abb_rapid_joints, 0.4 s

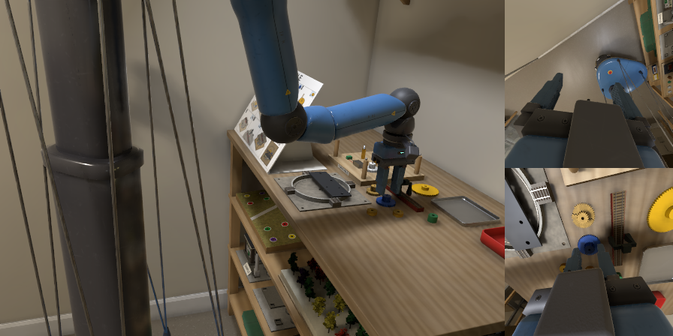R joints 42 8 91 0 -99 -83, 379 -488 902, 0 0 -100, 65 -76 0, 33. L joints 38 -3 116 0 -114 -38, 338 416 974, 0 0 -100, 0 -100 0, 94. Torso joints 802. Base. Camera -678 -551 1367, 85 36 -39, 40 -92 4
T_ROB_R: MoveAbsJ [42.3,7.8,91.3,0.0,-99.2,-82.5], vmax, fine, tool0;
T_ROB_R: g_MoveTo 32.7;
T_ROB_L: MoveAbsJ [37.9,-2.5,116.5,-0.1,-113.9,-37.9], vmax, fine, tool0;
T_ROB_L: g_MoveTo 94.0;
Set_torso [802.5];
Set_base [0.0,0.0,0.0];

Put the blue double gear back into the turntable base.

T_ROB_R: MoveAbsJ [42.4,7.6,89.0,0.0,-96.5,-82.5], vmax, fine, tool0;
Set_base [-0.1,0.0,0.0];
